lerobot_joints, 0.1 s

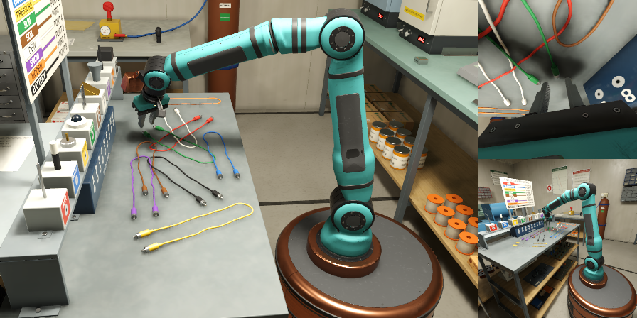R joints 13 8 104 -22 51 52, 752 -228 861, 25 -35 -90, 81 58 0, 31. Base. Camera 594 1147 1521, -10 -86 -51, -99 10 4
{"j1.pos": 13.2, "j2.pos": 7.6, "j3.pos": 103.8, "j4.pos": -21.7, "j5.pos": 50.8, "j6.pos": 52.4, "grip.pos": 28, "forward.pos": 0.0, "left.pos": 0.0, "turn_left.pos": 0.0}

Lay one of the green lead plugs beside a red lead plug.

{"j1.pos": 13.3, "j2.pos": 7.6, "j3.pos": 104.1, "j4.pos": -21.8, "j5.pos": 50.4, "j6.pos": 52.5, "grip.pos": 28, "forward.pos": 0.0, "left.pos": 0.0, "turn_left.pos": 0.0}
